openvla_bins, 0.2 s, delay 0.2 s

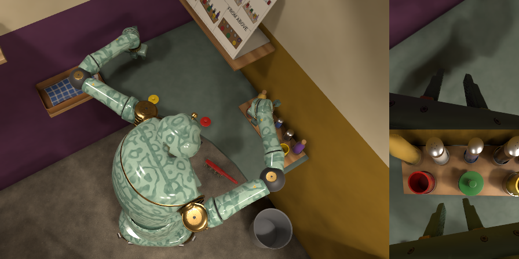R 298 -34 1494, 14 25 96, 71 65 -27, 33. L -284 -377 1656, 2 17 99, 97 23 -6, 37. Base. Camera 1451, 3 -41 -91

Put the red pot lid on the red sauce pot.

102 125 130 128 125 123 75 128 128 128 128 128 128 86 128 128 128
